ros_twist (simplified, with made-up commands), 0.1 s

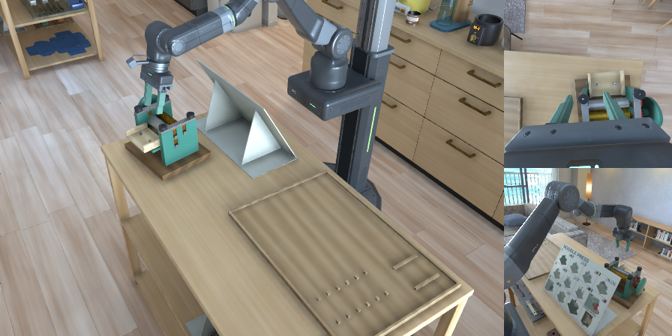R 802 32 254, 25 4 -97, 17 -99 0, 57. Base. Camera 1237 1327 1073, -41 -66 -63, -85 53 0

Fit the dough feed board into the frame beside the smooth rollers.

twist: {linear: {x: -0.113, y: -0.001, z: 0.084}, angular: {x: -0.02, y: -0.03, z: 0.00}}
gripper: {position: 0.060}
cmd_vel: {linear: {x: 0.000, y: 0.000}, angular: {z: 0.00}}
